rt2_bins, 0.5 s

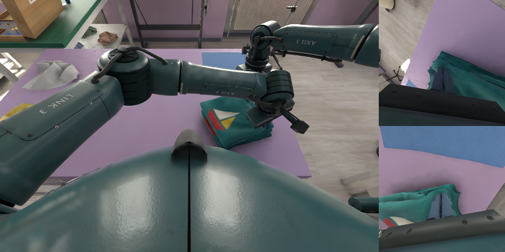R 515 -209 879, -13 1 -99, 37 -93 -5, 4. L 386 -252 884, 20 -33 -92, -33 86 -38, 3. Base. Head 0 57. Camera 98 1 1311, 54 0 -84, 0 -100 0

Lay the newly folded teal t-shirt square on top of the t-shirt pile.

0 131 121 128 128 128 128 239 132 121 126 128 128 128 239 128 128 128 128 128
